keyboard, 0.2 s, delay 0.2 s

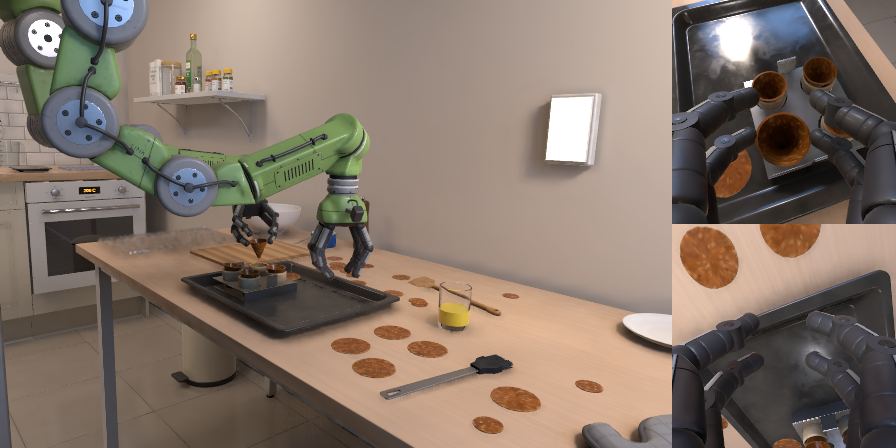R 15 252 964, -1 100 1, -93 0 -36, 36, tips 19 -26 147, 18 25 147, -18 26 147, -18 -26 147. L -187 249 1260, 33 62 -72, -92 4 -39, 38, tips 18 27 147, 18 -27 146, -18 -30 146, -18 30 146. Base. Camera 372, 1 17 99, 100 -3 0

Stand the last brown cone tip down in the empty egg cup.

L> r1 x1
